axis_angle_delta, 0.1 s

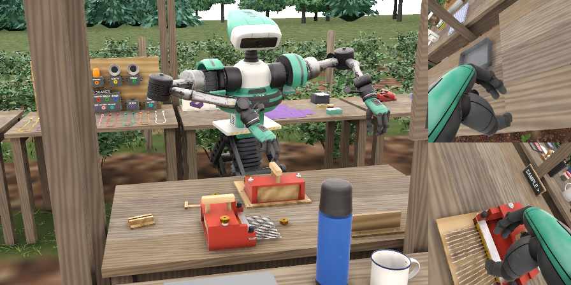R 417 -123 962, -3 2 -100, 88 47 -1, 45, tips 15 16 124, 24 75 125, 6 77 125, -10 40 66, -21 39 60. L 431 377 1008, 0 1 -100, -100 -8 0, 32, tips 15 -23 124, 24 -70 126, 6 -70 125, -10 -40 66, -21 -39 59. Base. Camera 1879 -911 1505, -90 35 -28, 37 93 -3

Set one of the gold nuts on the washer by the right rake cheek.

right position: -3.6 -1.3 -1.3; rotation: 0.01 -0.04 1.00 19.1; gripper: 4.2; thumb: 0.0 0.3 0.0; index: 0.0 -0.1 0.0; middle: 0.0 -0.2 0.0; ring: -0.1 0.0 0.0; little: 0.0 0.0 -0.1
left position: 0.0 0.0 0.0; gripper: 3.2; thumb: 0.0 0.1 0.0; index: 0.0 -0.1 -0.1; middle: 0.0 -0.1 0.0; ring: 0.0 0.0 0.0; little: 0.0 0.0 0.0
base: 0.0 0.0 0.0
